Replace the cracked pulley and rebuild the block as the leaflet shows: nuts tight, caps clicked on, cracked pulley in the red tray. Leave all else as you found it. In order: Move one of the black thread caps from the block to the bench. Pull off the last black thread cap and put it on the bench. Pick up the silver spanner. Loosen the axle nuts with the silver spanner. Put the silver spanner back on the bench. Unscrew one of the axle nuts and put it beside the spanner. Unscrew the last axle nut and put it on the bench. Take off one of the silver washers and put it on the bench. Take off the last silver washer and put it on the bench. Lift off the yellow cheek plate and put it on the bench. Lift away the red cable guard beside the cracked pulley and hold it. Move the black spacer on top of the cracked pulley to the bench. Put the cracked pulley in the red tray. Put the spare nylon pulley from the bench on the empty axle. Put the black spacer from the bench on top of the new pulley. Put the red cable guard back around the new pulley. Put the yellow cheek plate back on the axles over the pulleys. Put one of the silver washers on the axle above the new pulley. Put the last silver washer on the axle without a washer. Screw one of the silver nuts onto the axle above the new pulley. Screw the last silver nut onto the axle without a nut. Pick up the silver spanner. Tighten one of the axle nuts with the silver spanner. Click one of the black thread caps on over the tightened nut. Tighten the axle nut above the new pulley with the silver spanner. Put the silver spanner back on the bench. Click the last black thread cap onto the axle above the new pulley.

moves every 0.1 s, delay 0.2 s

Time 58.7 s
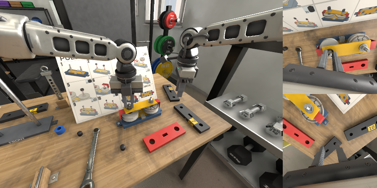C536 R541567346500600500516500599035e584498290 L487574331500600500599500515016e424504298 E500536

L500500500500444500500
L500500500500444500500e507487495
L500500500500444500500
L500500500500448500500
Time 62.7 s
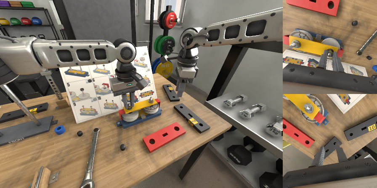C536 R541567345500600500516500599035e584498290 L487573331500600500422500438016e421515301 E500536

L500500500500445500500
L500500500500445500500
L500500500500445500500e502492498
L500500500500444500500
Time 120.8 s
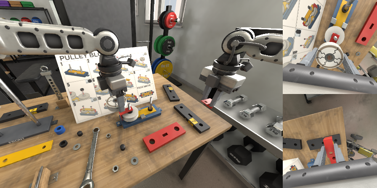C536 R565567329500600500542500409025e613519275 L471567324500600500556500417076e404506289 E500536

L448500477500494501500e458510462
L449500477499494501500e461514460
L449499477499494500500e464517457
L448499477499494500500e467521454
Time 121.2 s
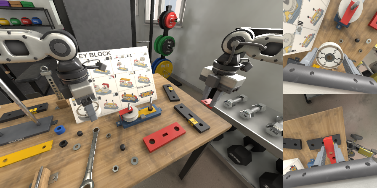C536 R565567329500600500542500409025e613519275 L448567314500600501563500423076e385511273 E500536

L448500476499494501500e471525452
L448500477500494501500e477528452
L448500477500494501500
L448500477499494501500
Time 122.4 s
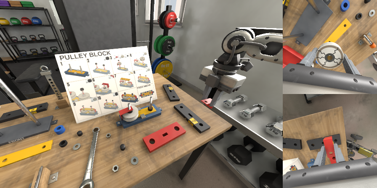C536 R565567329500600500542500409025e613519275 L381567286501600500582500443076e370543220 E500536

L443499501500494501500e499487499
L443501504500494501500e497484508
L442502506500494501500
L443507507500494501500
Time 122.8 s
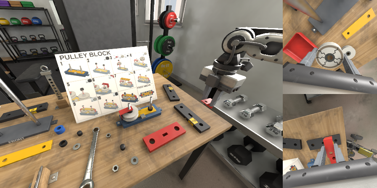C536 R565567329500600500542500409025e613519275 L360567284501600500586499449076e370539219 E500536

L446513507500494501500
L454521505500494501500
L465526504500495501500
L479525503500496501500
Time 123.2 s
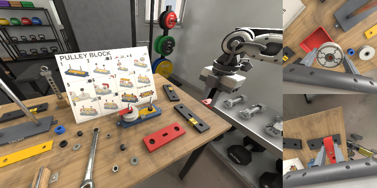C536 R565567329500600500542500409025e613519275 L336570287501600500591499457076e369535226 E500536

L490520501
L496511500500499501500
L499503500
hold
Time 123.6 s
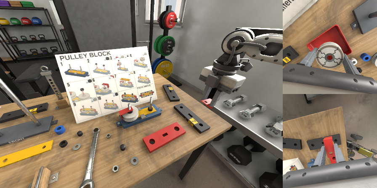C536 R565567329500600500542500409025e613519275 L325581288500600500593500463076e369534231 E500536

hold
L501508500500499500500
L502517501500498500500
L502522500
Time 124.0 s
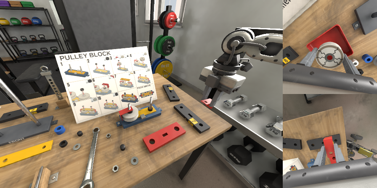C536 R565567329500600500542500409025e613519275 L325581288500600500593500463076e369534231 E500536

L501522500
L500518500
L500512500
L500506500
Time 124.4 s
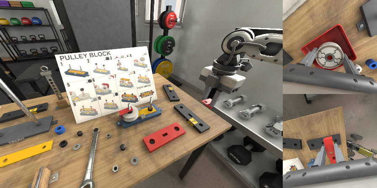C536 R565567329500600500542500409025e613519275 L326590288500600500594500465076e369535230 E500536

L500502500500500500510
L500500500500500500509
hold
hold
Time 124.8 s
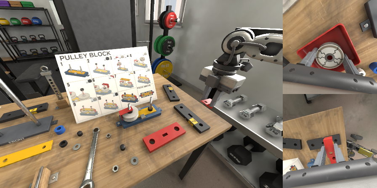C536 R565567329500600500542500409025e613519275 L326594288500600500594500465086e369535230 E500536

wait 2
L500480501
L503462500500501500506
L516464493500507500500
L530476486500513500500e503505473
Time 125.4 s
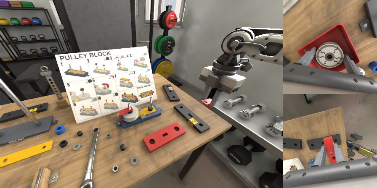C536 R565567329500600500542500409025e613519275 L326591288500600500594500465085e369535230 E500536

L539487482500516500500e504508468
L544495481499518500500e506508467
L546499480499518499500e508507467
L546500480500517499500e509508470
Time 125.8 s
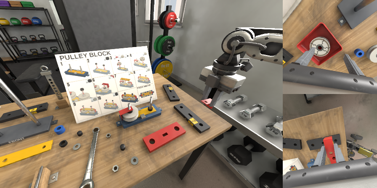C536 R565567329500600500542500409025e613519275 L337579283499600501587501450091e370536220 E500536

L546501480500517499500e510503471
L546501480499518499500e510495473
L547501480499518499500e511488473
L546502480500517499500
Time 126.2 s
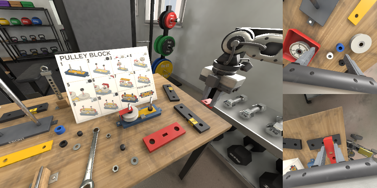C536 R565567329500600500542500409025e613519275 L359579274499600500569501427091e375538203 E500536

L540504483500515499500
L533507486499513499500
L523510490499510499500
L513511494500506499500
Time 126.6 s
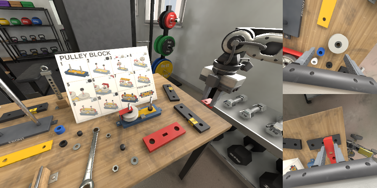C536 R565567329500600500542500409025e613519276 L375579267499600500551501414091e378536195 E500536

L506507498500503499500
hold
hold
hold
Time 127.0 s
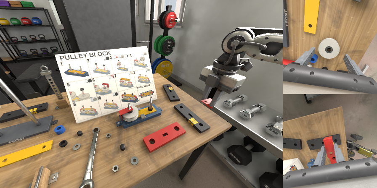C536 R565567329500600500542500409025e613519275 L382583264500600500542500409091e380536192 E500536

L499508501
L498516502
L498521502e500503500
L499521501
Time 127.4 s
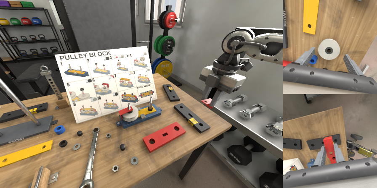C536 R565567329500600500542500409025e613519275 L382585264500600500542500409091e380536192 E500536

L500518500
L500513500
L500506500
hold
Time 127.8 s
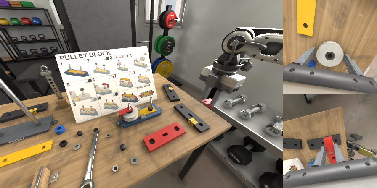C536 R565567329500600500542500409025e613519275 L381594264500600500542500409091e380536193 E500536

hold
L500500500500500500460
L500500500500500500460
L500500500500500500460
L500500500500500500490
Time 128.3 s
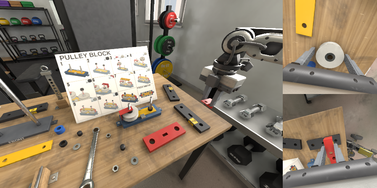C536 R565567329500600500542500409025e613519275 L381594264500600500542500409083e380536193 E500536

L500500500500500500490
L500500500500500500490
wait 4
L500493500
L500485500
L500476500
L501468500e499503501
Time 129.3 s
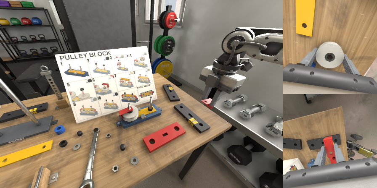C536 R565567329500600500542500409025e613519275 L381593264500600500542500409075e380536193 E500536

Re500499500 L507459504e495496508
Re500500500 L515454510e491482515
L527459516e488474523
L537469522e484482534
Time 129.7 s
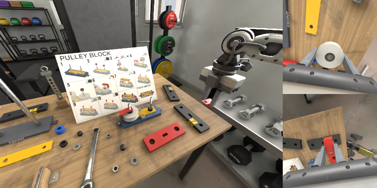C536 R565567329500600500542500409025e613519275 L383577266500600500542500409075e378533196 E500536

L543479526e481495546
L545485528
L546490529
L547494529
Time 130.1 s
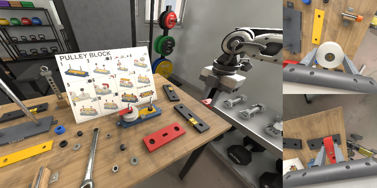C536 R565567329500600500542500409025e613519275 L397565274499600500542500409075e373528209 E500536

L548496529
L548498529
L547499529e515508572
L547500528e521501565
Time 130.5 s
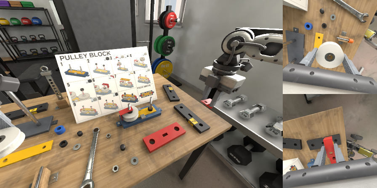C536 R565567329500600500542500409025e613519275 L418562286500600500542500409075e369533240 E500536

Re500500500 L548499529e526491556
L548500529e528483549
L547499529e531478543
L547499529e534482540
